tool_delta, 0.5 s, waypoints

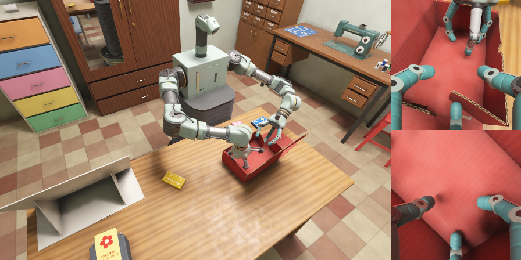R 236 853 631, 18 96 19, -65 26 -72, 66, tips 0 -41 147, 35 21 147, -35 21 146. L 360 799 718, -59 57 -57, -81 -48 35, 67, tips 0 41 147, 36 -20 147, -36 -21 147. Base. Camera 876, 0 71 70, 100 -1 0

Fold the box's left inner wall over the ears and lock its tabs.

R499504514502500499517t500500500i512505501m492512502 L473459435503498501499t500500499i500500500m500500500 B500500500
